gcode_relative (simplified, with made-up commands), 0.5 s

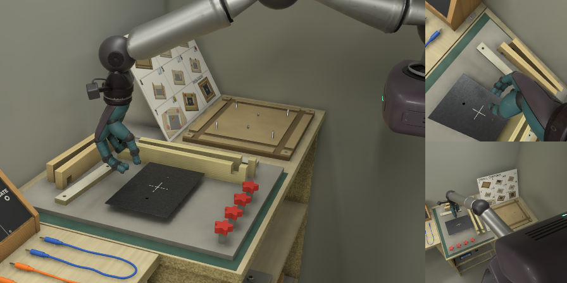R 654 242 77, -58 0 -81, 81 0 -58, 24, tips 15 27 124, 23 66 125, 6 66 125, -10 41 66, -21 39 60. Base. Camera 134 1230 630, 29 -87 -41, -94 -34 4

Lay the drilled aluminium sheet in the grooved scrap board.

G91 G1 X-1.5 Y-1.1 Z-29.9 A-0.1 B-0.2 C-0.5 S23.8
